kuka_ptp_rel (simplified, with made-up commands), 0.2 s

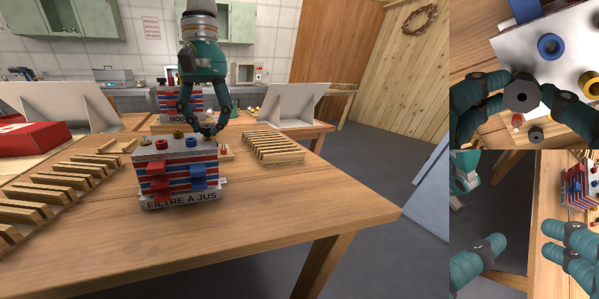R joints 33 51 21 125 -61 110 -173, 296 -224 281, -10 73 -68, 55 61 57, 30, tips 0 -24 145, 12 23 147, -12 23 146. L joints 120 68 -115 110 -72 62 162, 443 221 154, 1 -1 -100, -28 96 -1, 23, tips 0 21 145, 12 -19 146, -12 -21 146. Torso joints 472. Base. Head 28 27. Camera 189 43 253, 79 42 -45, 47 -88 0

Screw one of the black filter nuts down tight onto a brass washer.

R: GRIP(30.0)
L: PTP_REL {A1 -1.99, A2 0.57, A3 2.68, A4 -0.12, A5 -0.86, A6 1.51, A7 -20.16}
L: GRIP(8.3)
L: SET_thumb({thumb_x 0.0, thumb_y 2.0, thumb_z 1.0})
L: SET_index({index_x 0.0, index_y -1.7, index_z 0.8})
L: SET_middle({middle_x 0.0, middle_y -2.0, middle_z 0.9})
